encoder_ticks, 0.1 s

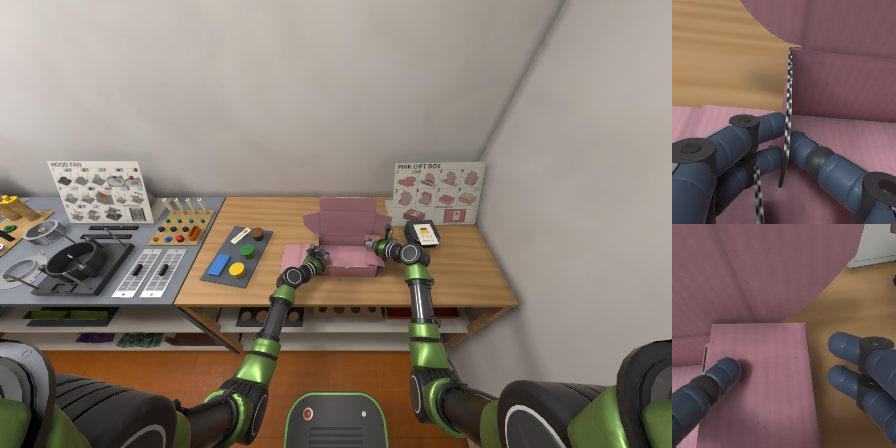R joints 3 7 97 48 -64 64, 672 -176 107, 76 0 -65, -3 -100 -3, 55, tips 0 -36 146, 12 36 147, -12 35 147. L joints -10 3 85 59 -40 43, 665 77 49, 88 -3 -47, -4 -100 0, 0, tips 0 8 144, 12 -6 147, -12 -6 145. Torso joints 654. Base. Head 0 48. Camera 108 -1 838, 67 0 -74, 0 -100 0
2086,2122,3151,2598,1315,2781,55,0,-36,146,12,36,147,-12,35,147,1939,2079,3018,2718,1593,2533,0,0,8,144,12,-6,147,-12,-6,145,654,0,0,2048,2049,2594

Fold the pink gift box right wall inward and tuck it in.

2047,2126,3127,2549,1371,2759,56,0,-37,145,12,36,147,-12,35,147,1939,2076,2990,2773,1616,2456,0,0,-18,128,12,17,134,-12,16,134,653,0,0,2048,2050,2594
